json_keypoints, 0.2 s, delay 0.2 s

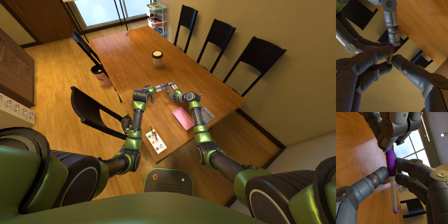R 730 67 133, 69 72 10, 16 -29 94, 5, tips 0 -12 145, 12 11 146, -12 10 146. L 702 106 149, 72 -64 -28, 43 72 -54, 0, tips 0 8 145, 12 -9 146, -12 -6 146. Base. Camera 104 6 741, 54 5 -84, 9 -100 0
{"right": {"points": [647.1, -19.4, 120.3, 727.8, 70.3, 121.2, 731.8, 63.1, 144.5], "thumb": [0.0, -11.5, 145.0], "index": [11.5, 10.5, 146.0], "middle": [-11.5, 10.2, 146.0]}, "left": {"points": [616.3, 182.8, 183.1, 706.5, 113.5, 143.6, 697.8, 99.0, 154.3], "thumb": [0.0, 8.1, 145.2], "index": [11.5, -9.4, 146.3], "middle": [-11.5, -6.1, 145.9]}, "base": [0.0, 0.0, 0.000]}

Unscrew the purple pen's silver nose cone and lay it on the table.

{"right": {"points": [647.0, -19.2, 120.2, 728.0, 69.8, 123.3, 731.2, 63.9, 142.1], "thumb": [0.0, 3.2, 138.4], "index": [11.5, -3.8, 139.6], "middle": [-11.5, -1.6, 141.2]}, "left": {"points": [616.9, 184.9, 179.3, 700.7, 110.7, 134.8, 704.6, 106.3, 154.2], "thumb": [0.0, 5.8, 144.3], "index": [11.5, -6.1, 145.1], "middle": [-11.5, -6.0, 145.9]}}
